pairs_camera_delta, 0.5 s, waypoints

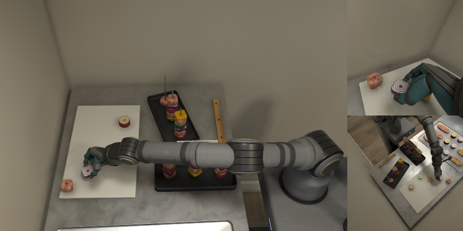R -265 170 1190, -45 75 48, -50 -66 57, 19, tips 13 17 104, 14 60 105, 6 37 59. Base. Camera 1055, 1 -66 -75

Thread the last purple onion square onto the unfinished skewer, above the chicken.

position x=+75 y=-114 z=+24 rotation rx=+0.0 ry=-2.2 rz=-2.8 grip=-15 thumb thumb_x=+1 thumb_y=+11 thumb_z=-2 index index_x=+0 index_y=-11 index_z=-2 middle middle_x=+0 middle_y=+0 middle_z=-4 | base forward=+0 left=+0 turn_left=+0.0
